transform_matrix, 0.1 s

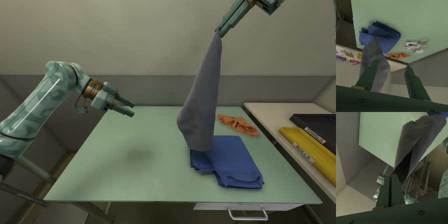R 506 -137 1379, 15 55 -82, -70 -52 -48, 2. L 503 144 1131, 14 -73 -67, 98 19 -1, 51. Base. Head 0 38. Camera 152 0 1390, 79 0 -62, 0 -100 0
right matrix: 0.696 -0.701 0.152 0.506 -0.648 -0.524 0.553 -0.137 -0.308 -0.484 -0.819 1.379; gripper: 0.002
left matrix: -0.139 0.981 0.137 0.503 0.657 0.195 -0.729 0.144 -0.741 -0.012 -0.671 1.131; gripper: 0.051
base: 0.000 0.000 0.000
head: 0.001 0.663

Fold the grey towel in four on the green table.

right matrix: 0.726 -0.670 0.156 0.504 -0.629 -0.555 0.544 -0.132 -0.278 -0.493 -0.824 1.378; gripper: 0.003
left matrix: -0.111 0.986 0.126 0.506 0.637 0.168 -0.752 0.143 -0.763 -0.003 -0.647 1.135
